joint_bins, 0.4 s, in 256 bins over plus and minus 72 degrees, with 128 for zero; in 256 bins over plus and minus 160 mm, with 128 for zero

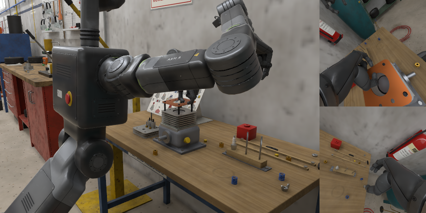R joints 138 79 -101 119 -97 92 -128, 410 -377 1115, -1 0 -100, 96 -26 -1, 51, tips 15 14 124, 23 80 126, 6 79 125, -10 41 66, -21 39 60. L joints 68 13 -50 97 80 -90 -19, 422 -52 957, -5 1 -100, 2 100 1, 12, tips 18 -28 108, 19 -65 110, 6 -45 63, -11 -43 56, -22 -42 51. Torso joints 251. Base. Camera -352 -892 1233, 58 78 -24, 80 -60 -1

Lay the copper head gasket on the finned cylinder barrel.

128 128 128 128 128 128 128 135 128 128 128 128 128 128 128 128 128 128 128 128 128 128 128 128 128 128 128 128 128 128 43 127 142 134 127 114 134 128 128 128 128 128 128 128 128 128 128 128 128 128
